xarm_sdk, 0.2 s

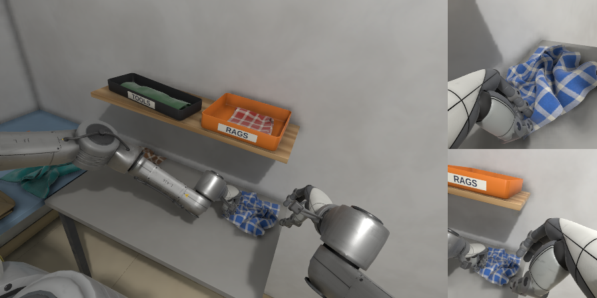R 532 -392 292, 20 42 -88, 98 -7 19, 36, tips 14 25 134, 24 76 135, 7 77 135, -12 77 131. L 703 -211 17, 2 -4 -100, -96 28 -2, 4, tips 16 -37 134, 25 -56 136, 6 -59 135, -12 -59 131. Base. Camera 62 -352 752, 78 25 -57, 38 -91 13
right.set_servo_cartesian([532.3, -391.6, 292.1, 167.8, -25.1, 91.3])
right.set_gripper_position(292)
right.move_thumb(14.3, 24.6, 134.1)
right.move_index(24.5, 76.1, 135.0)
right.move_middle(6.5, 76.9, 135.1)
right.move_ring(-11.5, 77.3, 130.9)
left.set_servo_cartesian([702.7, -211.0, 16.5, -178.6, -1.7, -106.0])
left.set_gripper_position(34)
left.move_thumb(16.4, -37.3, 134.0)
left.move_index(25.2, -56.5, 135.6)
left.move_middle(6.1, -59.0, 135.4)
left.move_ring(-11.6, -58.8, 131.4)
base.move(0.0, 0.0, 0.0)

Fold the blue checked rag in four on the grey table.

right.set_servo_cartesian([532.7, -391.6, 291.8, 167.9, -25.1, 91.3])
right.move_thumb(13.8, 23.9, 134.1)
right.move_ring(-11.7, 77.9, 131.2)
left.set_servo_cartesian([699.4, -210.0, 12.2, -178.7, -1.7, -106.0])
left.set_gripper_position(5)
left.move_thumb(17.4, -41.3, 134.0)
left.move_index(25.2, -51.5, 134.6)
left.move_middle(6.1, -54.0, 135.4)
left.move_ring(-11.6, -53.8, 131.4)
